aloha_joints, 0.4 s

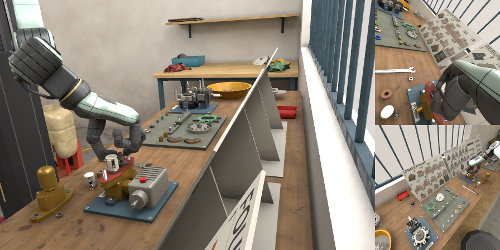R joints 46 35 59 38 -91 -84, 590 -342 88, 2 1 -100, 77 64 2, 4, tips 22 37 129, 25 68 131, 8 53 80, -14 50 71. Torso joints 740. Base. Camera 936 -872 363, -32 89 -32, 95 31 -7
[0.803, 0.618, 1.034, 0.665, -1.584, -1.460, 0.03, 0.022, 0.037, 0.129, 0.025, 0.068, 0.131, 0.008, 0.053, 0.080, -0.014, 0.050, 0.071, 0.740, 0.000, 0.000, 0.000]

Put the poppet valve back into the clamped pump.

[0.803, 0.618, 1.018, 0.665, -1.572, -1.470, 0.00, 0.022, 0.041, 0.128, 0.025, 0.064, 0.129, 0.008, 0.053, 0.080, -0.014, 0.050, 0.072, 0.740, 0.000, 0.000, 0.000]
